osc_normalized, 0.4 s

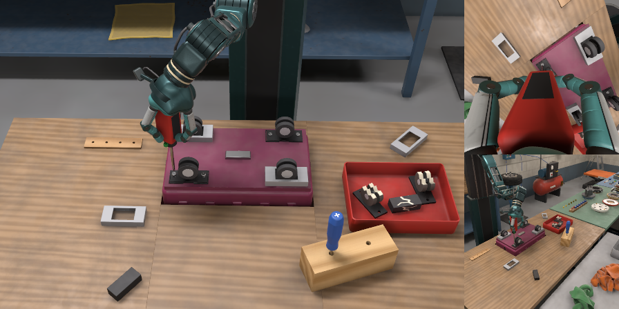R 597 -75 203, -1 -7 -100, -61 79 -5, 33, tips 0 -30 151, 25 15 150, -13 8 148. Base. Camera 1474 277 1096, -68 -17 -72, -23 97 -1

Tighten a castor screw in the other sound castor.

[0.002, -0.001, -0.033, 0.000, 0.000, 0.000, 0.56, 0.000, 0.000, 0.000, 0.000, 0.000, 0.000, -0.003, 0.003, 0.007, 0.000, 0.000, 0.000]
